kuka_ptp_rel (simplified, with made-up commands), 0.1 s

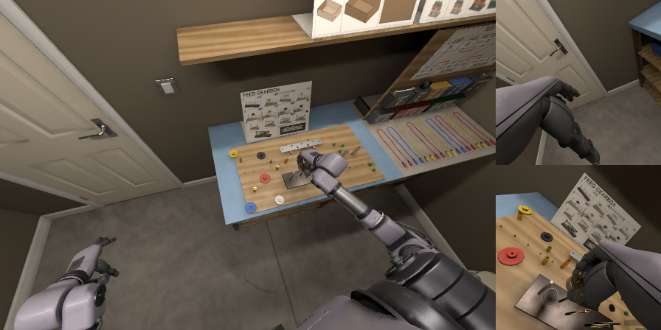R joints -17 40 115 17 -61 35, 415 -448 155, 0 -1 -100, 97 -26 0, 26, tips 16 26 124, 22 66 126, 5 67 125, -12 60 122, -31 61 109. L joints -9 36 122 26 -72 19, 439 388 206, 0 0 -100, -100 0 0, 96, tips 15 12 123, 26 -105 124, 5 -106 125, -16 -106 122, -40 -102 103. Torso joints 797. Base. Head -29 62. Camera 216 -32 871, 41 -23 -88, -49 -87 0

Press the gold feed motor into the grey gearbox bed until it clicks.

R: PTP_REL {A1 -0.03, A2 -1.45, A3 -0.38, A4 -1.76, A5 0.62, A6 -0.72}
R: GRIP(11.2)
